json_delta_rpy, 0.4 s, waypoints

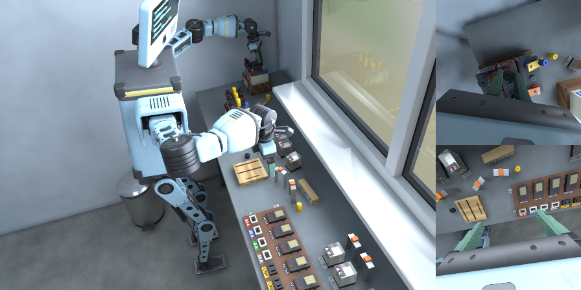R 333 -436 250, 0 1 -100, 0 -100 -1, 110. L 602 458 169, 17 -10 -98, -51 -86 0, 24. Base. Camera 96 -1275 1113, 7 76 -65, 96 -22 -15

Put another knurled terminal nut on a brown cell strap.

{"right": {"position": {"x": -0.2, "y": 0.3, "z": 0.5}, "rotation": {"roll": 0.2, "pitch": -0.7, "yaw": 0.0}}, "left": {"position": {"x": -0.3, "y": 0.2, "z": -0.8}, "grip": 0.35}, "base": {"forward": 0.0, "left": 0.1, "turn_left": 0.0}}
